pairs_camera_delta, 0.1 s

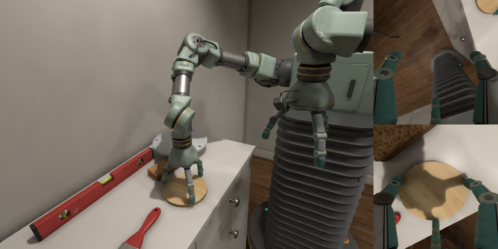R -2 198 657, 7 91 40, 96 4 -27, 131, tips 0 -79 147, 61 35 147, -61 36 147. L 277 41 475, 8 91 40, -82 -17 55, 142, tips 0 82 147, 71 -41 147, -71 -41 147. Camera 471, -8 -91 -40

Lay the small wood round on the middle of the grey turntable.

R: position x=+0 y=+1 z=+2 rotation rx=-0.1 ry=+0.1 rz=+0.0 grip=+11 thumb thumb_x=+0 thumb_y=-12 thumb_z=-6 index index_x=+18 index_y=+11 index_z=-6 middle middle_x=-18 middle_y=+10 middle_z=-6 | L: position x=+0 y=+0 z=+0 rotation rx=+0.0 ry=-0.1 rz=+0.1
